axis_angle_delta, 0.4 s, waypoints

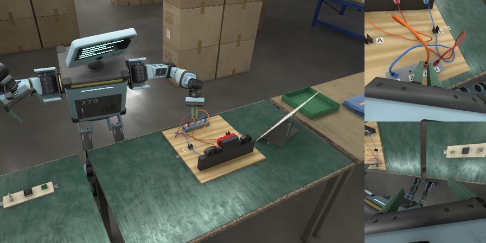R 418 -306 1165, 4 41 -91, 35 -86 -37, 110. L 314 524 889, 66 -25 -71, -35 -94 0, 10. Base. Camera 1623 -102 1897, -75 31 -58, 36 93 4

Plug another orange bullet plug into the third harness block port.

right position: 0.0 0.0 0.0
left position: 0.0 0.1 -1.6; rotation: 0.33 -0.94 0.01 0.5; gripper: 0.0
base: 0.0 0.0 0.0
